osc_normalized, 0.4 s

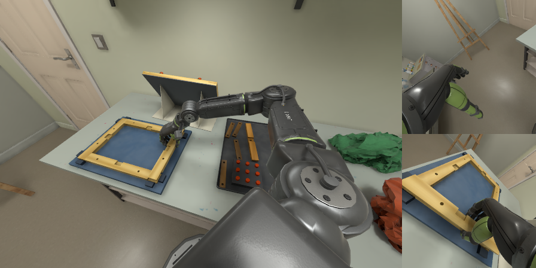R 505 -200 54, 0 -2 -100, 76 65 -1, 35, tips 16 20 124, 21 70 125, 4 69 125, -13 67 121, -27 66 109. L 299 450 420, 0 0 -100, -82 -57 0, 96, tips 15 12 123, 21 -106 124, 4 -106 125, -13 -107 122, -28 -104 102. Base. Head -38 45. Camera 86 -49 547, 55 -44 -71, -62 -78 0

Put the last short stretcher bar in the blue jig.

[-0.013, 0.027, -0.070, -0.005, 0.000, 0.009, 0.58, 0.000, 0.000, 0.000, 0.000, 0.000, 0.000, 0.000, 0.000, 0.000, 0.000, 0.000, 0.000, 0.000, 0.000, 0.000, -0.002, -0.001, 0.001, 0.000, 0.000, 0.000, -1.00, 0.000, 0.000, 0.000, 0.000, 0.000, 0.000, 0.000, 0.000, 0.000, 0.000, 0.000, 0.000, 0.000, 0.000, 0.000, 0.000, 0.000, 0.000, 0.000, 0.000]
